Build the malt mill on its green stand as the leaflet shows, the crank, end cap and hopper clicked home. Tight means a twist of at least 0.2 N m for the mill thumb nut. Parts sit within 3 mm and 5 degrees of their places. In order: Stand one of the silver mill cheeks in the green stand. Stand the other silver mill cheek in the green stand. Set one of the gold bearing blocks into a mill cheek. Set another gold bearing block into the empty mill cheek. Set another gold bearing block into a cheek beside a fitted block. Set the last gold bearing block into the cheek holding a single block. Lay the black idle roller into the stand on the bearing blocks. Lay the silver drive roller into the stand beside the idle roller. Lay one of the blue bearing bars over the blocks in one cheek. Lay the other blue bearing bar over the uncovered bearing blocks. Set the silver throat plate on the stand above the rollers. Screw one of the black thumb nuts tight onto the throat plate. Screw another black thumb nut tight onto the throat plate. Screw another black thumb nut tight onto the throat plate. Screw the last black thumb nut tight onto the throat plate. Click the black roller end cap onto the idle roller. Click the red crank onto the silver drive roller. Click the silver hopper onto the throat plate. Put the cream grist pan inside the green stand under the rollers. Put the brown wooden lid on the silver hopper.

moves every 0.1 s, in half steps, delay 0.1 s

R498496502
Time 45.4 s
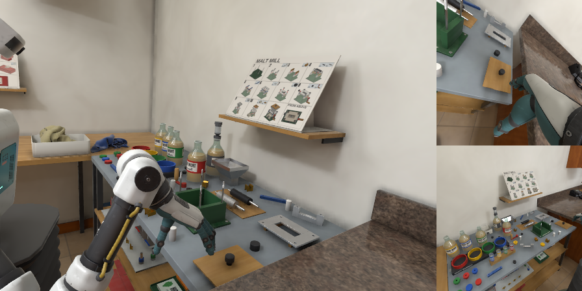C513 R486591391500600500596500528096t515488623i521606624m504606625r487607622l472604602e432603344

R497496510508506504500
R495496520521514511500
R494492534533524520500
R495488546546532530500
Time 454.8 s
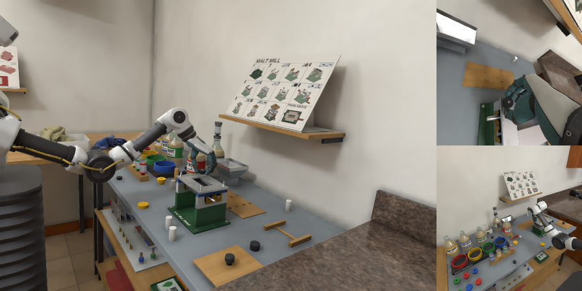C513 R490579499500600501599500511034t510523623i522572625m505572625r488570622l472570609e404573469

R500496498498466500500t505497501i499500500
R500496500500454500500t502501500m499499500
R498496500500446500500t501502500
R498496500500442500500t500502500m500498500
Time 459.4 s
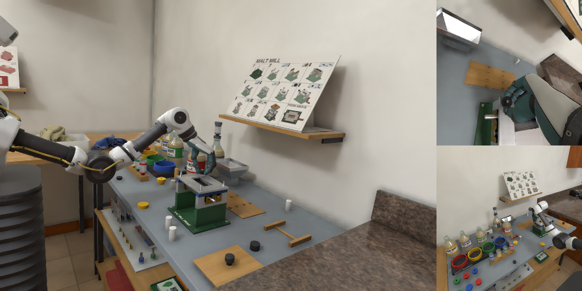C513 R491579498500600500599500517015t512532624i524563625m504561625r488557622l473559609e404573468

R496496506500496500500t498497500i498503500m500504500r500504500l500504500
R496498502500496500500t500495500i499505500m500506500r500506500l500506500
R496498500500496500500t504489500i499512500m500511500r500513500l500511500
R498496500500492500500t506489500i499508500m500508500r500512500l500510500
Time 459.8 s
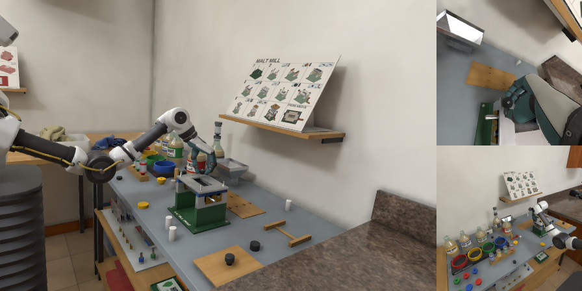C513 R491579499500600500598500519023t509528624i521566625m504565625r488561622l473563609e404573468

R498496500500482500500t506492500i500503500r500509500l500509500
R498496498500470498500t504498500
R496496498500458498500t501502500
R496496500500452500500t500503500
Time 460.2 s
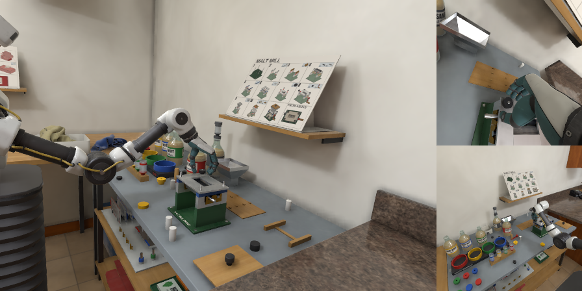C513 R491579499500600500595500530040t515518624i520573625m503573625r488572622l472574609e405573466

R498496500500450500500
R498496500500448500500
R496496500500448500500
R496496500500448500500t499501501
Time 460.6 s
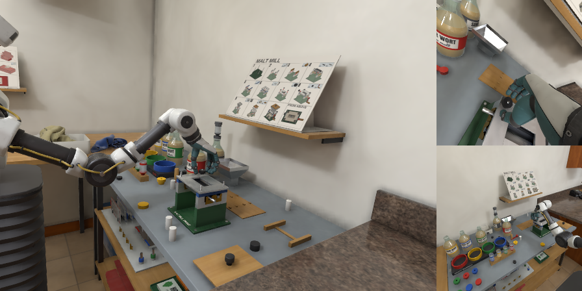C513 R491579499500600500580500560037t515521624i520572625m504573625r488573622l472575609e409572461

R496496500502448500500
R496494500502450500500
R496496500502468500500
hold
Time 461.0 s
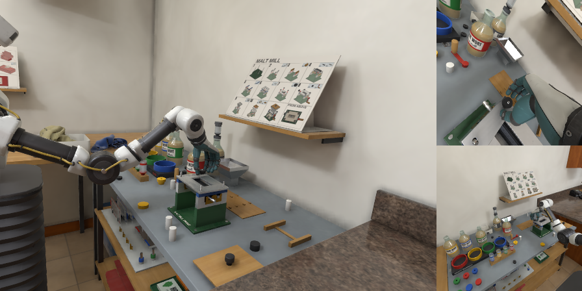C513 R490579499500600500554500584036t515522625i520572625m504573625r488573622l472575609e413568456

R496496500500498500500
hold
hold
R498496500t500506499i501496500m500495500r500494500l500496500
R498498500500502500500
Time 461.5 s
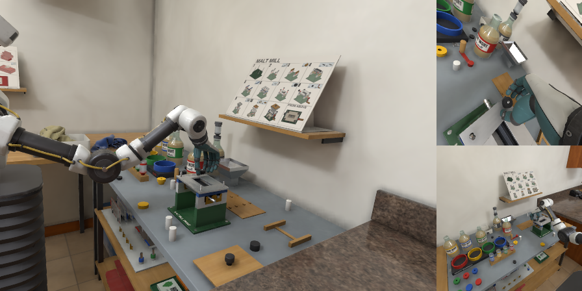C513 R490579499500600500549500587034t515523625i521572625m504572625r488572622l472574609e414567456

R498498500500504500500t500505500i500496500l500495500
R498496500500506500500t500503500i500496500m500495500r500494500l500495500
R496496500500516498500t500503500i500496500r500494500l500495500
R496496500500526498500t500501500i500496500m500495500r500494500l500494500
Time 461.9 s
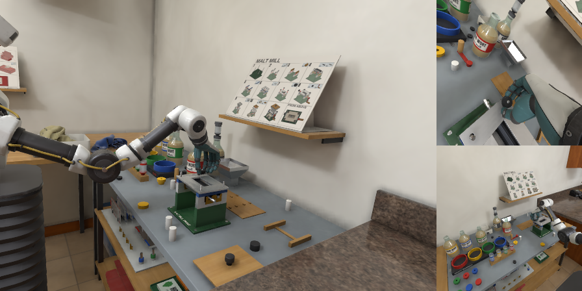C513 R491579499500600500553500585024t515527624i521566625m504565625r488564622l472567609e413568456

R496496502500536500500t500499500i500496500m500495500r500494500l500494500
R498498502500538500500i500501500m500495500r500494500l500494500
R498498500498540500500t501508498i500497499m501499499r500499500l500497500
R498498498498540500500t503526492i499489497m501495498
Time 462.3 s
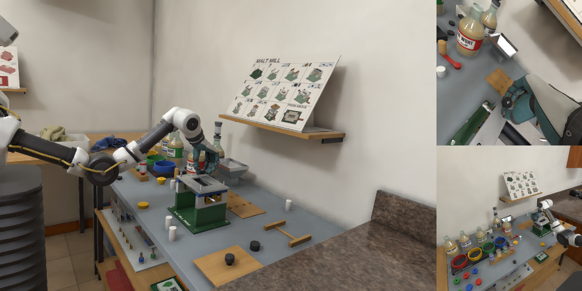C513 R491579499500600500573500569022t514527624i521565625m504562626r488557622l472561609e410571459

R496496500500542500500t505539483i499480493m501491496
R498496500500542498500t506539482i499479492m500489495
R500496500500542498500m500488495
R500496500498540500500t509538480i498478490m501488494
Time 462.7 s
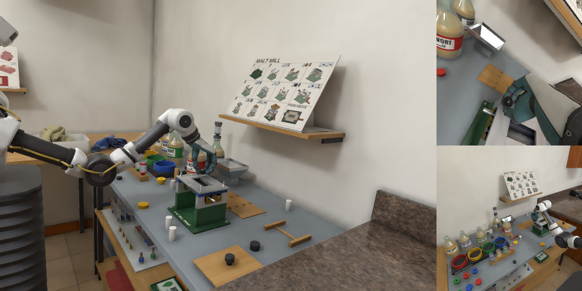C513 R490579499500600500589500546016t511532623i523563625m503562625r488559622l472561609e407573463

R502496500500542500500i497479491
R502494500500540500500t512538481m501488494
R502494498500532498500
R500494498498522500500t515538481
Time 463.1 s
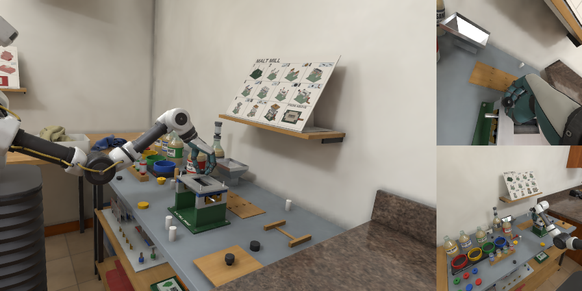C513 R490579499500600500598500522015t507532623i522562625m504562624r488559622l472561609e405573467

R500494498498516500500
R500494498498514500500t517538480
R500494498500514498500
R500494498500514498500t518538480i498479491
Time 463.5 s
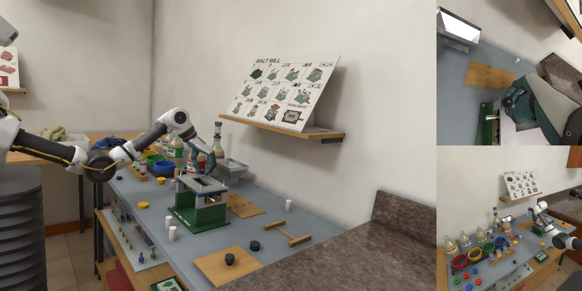C513 R490579499500600500599500514015t507532623i522562625m504562624r488559622l472561609e404572469

R500494500500514500500
R500494500498514500500t519538480i497479491
R500494502500514500500
R500494502500516500500
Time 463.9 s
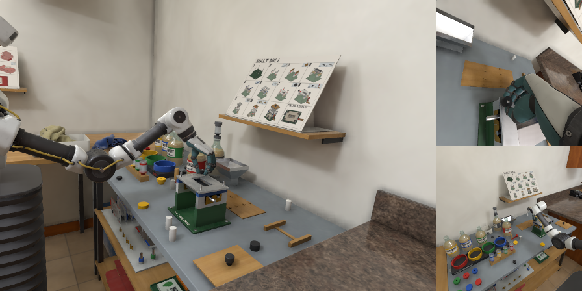C513 R491579499500600500600500503014t508533622i523562625m504561624r488559622l472561609e404572470

R498494502500514500500t520538480i497478491m501489496
R498494502500514500500
R498496500500498500500t522538479m501491496
hold
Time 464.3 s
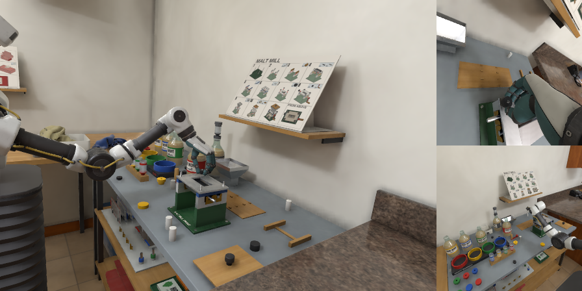C513 R491579498500600500600500497014t508533623i520563625m504560624r488559622l472561609e403571471

hold
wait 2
R496496502500500500500t516531487i500482493m500493497
R496496502500498500500t506511497i500494498m500498499
R498496502500496500500t500499500i500501500m500501500r500501500l500501500
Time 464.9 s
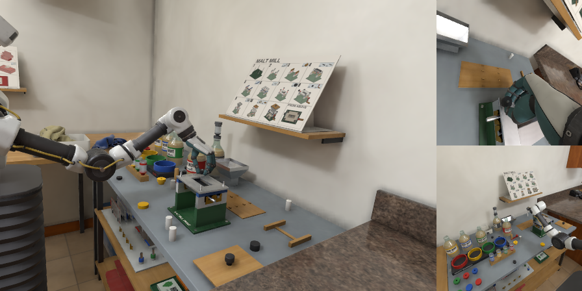C513 R491579498500600500600500500015t508532623i521564625m504560624r488559622l472561609e403572470

R498496504500496500500t500496500i499503500m500503500r500504500l500504500
R498496502500496500500t501495500i499505500m500505500r500506500l500506500
R496496502500492500500t505489501i499511500m500512501r500510500l500510500
R496496502500478500500t507489501i500507500m501511501r500510500l501510500
